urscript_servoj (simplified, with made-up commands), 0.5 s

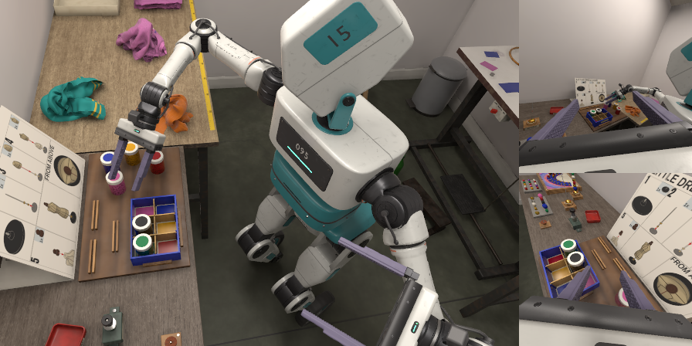R joints 100 82 -103 119 -98 42 11, 522 -291 138, 62 35 -71, 49 -87 -1, 70. L joints 18 55 42 113 -48 86 0, 352 295 424, 39 -92 -7, -83 -39 40, 128. Torso joints 306. Base. Camera 646 393 1042, -42 -45 -79, -81 57 10
right: servoj([1.7509, 1.4321, -1.7966, 2.0806, -1.7089, 0.7390, 0.2002])
right: rq_move(115)
left: servoj([0.3196, 0.9534, 0.7344, 1.9694, -0.8419, 1.5051, -0.0027])
left: rq_move(0)
set_torso([0.306])
set_base([0.000, 0.000, 0.0000])

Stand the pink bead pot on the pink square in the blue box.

right: servoj([1.6744, 1.4999, -1.7800, 1.8238, -1.2661, 0.7206, -0.4564])
set_base([0.000, 0.000, 0.0001])
